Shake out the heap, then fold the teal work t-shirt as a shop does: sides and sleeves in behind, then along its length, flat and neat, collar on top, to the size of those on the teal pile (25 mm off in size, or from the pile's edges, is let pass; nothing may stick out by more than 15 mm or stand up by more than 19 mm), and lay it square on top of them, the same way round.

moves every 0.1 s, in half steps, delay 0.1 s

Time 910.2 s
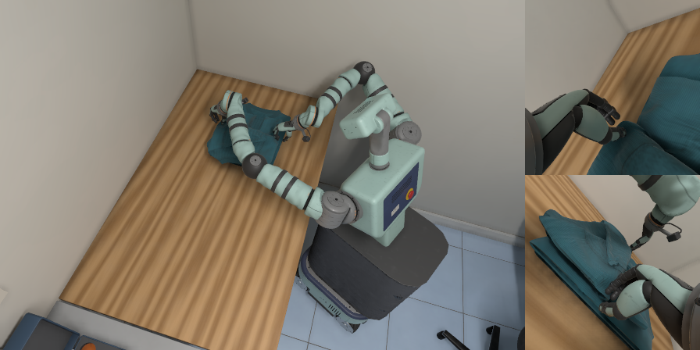C556 R540799502492600502404492528017t513525605i518554606m504553605e620741545 L473797523505600497580494441018t512476605i518446605m503446606e513761440

R509496497500500494500t500496500i500504500m500504500 L497496500501500501500t500503499i500496500m500496499
R509496497497500494500t500497500i500503500 L499496501503500503500i500497500m500497500
Lt500503499
hold
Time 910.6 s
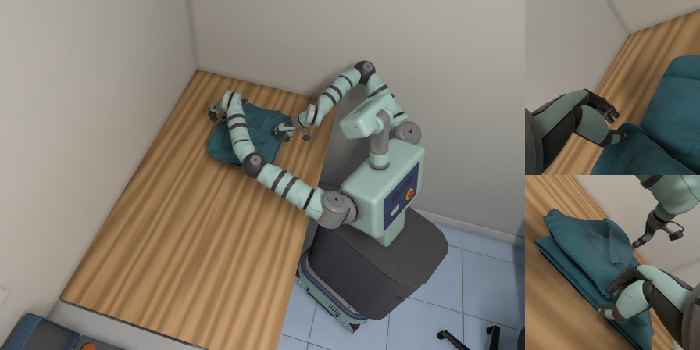C556 R541799502496600501404496528023t512522604i518557606m504557605e620741544 L471797524503600498580496441023t512479604i518443605m503443605e513762440

hold
Lt500500501
Lt500499501
R501494499 L503494497
R503484497 L501484499t500499500
R506474497t500499500i500501500m500501500 L501474499m500499500
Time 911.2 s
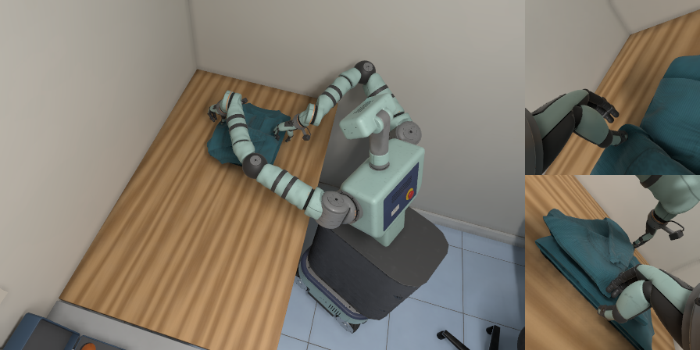C556 R541798502497600501404497528024t512521604i518558605m504558605e620740544 L471797524503600498581497441025t513480605i518442605m503442605e513761440

R506470497 L501470499
R504470499 L500470497t500501500i500499500
R504472499 L501470499
R500474494500498500500 L502472493500504500500
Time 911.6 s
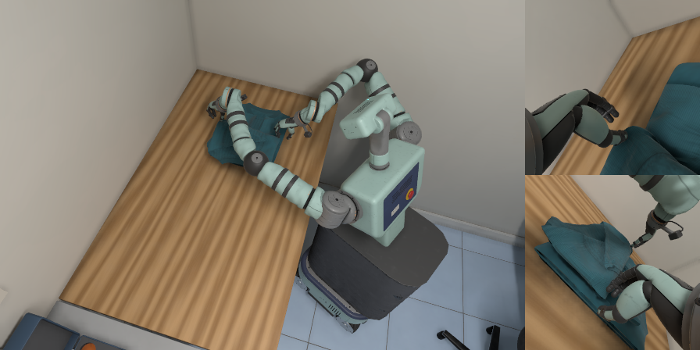C556 R542792502496600501404496528026t512520604i518559605m504559605e622737544 L471791524503600498581497441026t513480605i518442605m503441605e514758441

R492478483501492499500 L502478473500516503500
R484482471504484499500t500499500i500501500m500501500 L499484453497526506500m500499500e471498447
R479484464504482499500 L498486446497530506500
R479484467504482499500 L500484448497530506500t500501500i500499500
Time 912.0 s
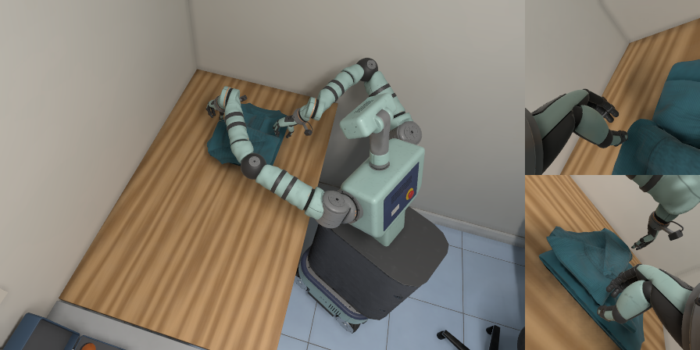C556 R539788498497600503402497520027t512520604i518559605m504559605e618736541 L470787517499600496572498430027t512480605i518441605m503441605e509757431

R481486469504480499500e475502483 L501484449499530504500
R484486469503480500500t500499500m500501500 L501484449499530504500m500499500
R484484469503482500500 L501484449497530506500
R481486469503482497500i500501500 L499486450497530506500t500501500i500499500
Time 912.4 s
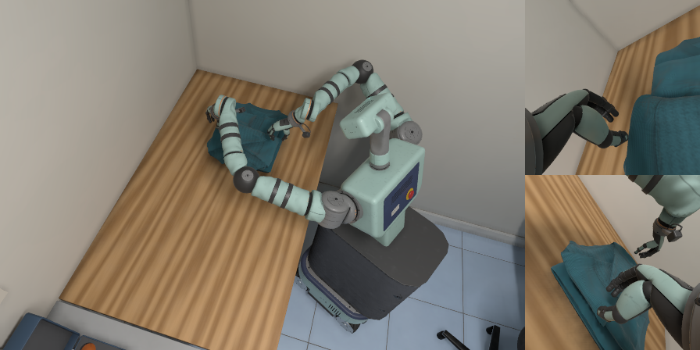C556 R534785491498600505400498505028t512519604i518560605m504560605e613735537 L469784506494600496554500416028t512481605i518440605m503440605e505757417

R481486469503482497500 L498486452497530506500
R484486469503482500500t501499500 L499486450497530506500m500499500
R484484469503482500500 L499484450497530506500
R485486473503484500500 L502486456499526504500
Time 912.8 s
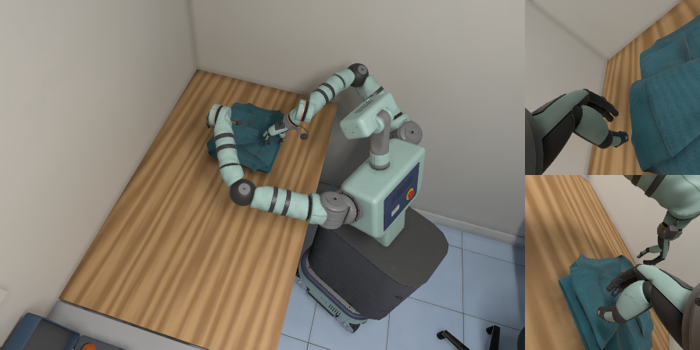C556 R529783484499600508400500491029t512518604i518561605m504561605e608736532 L468782495488599496532500405030t512482605i518439605m503439606e503758406

R493492484503490500500 L502490476499514501500
L502494493
hold
L504496501500500500500
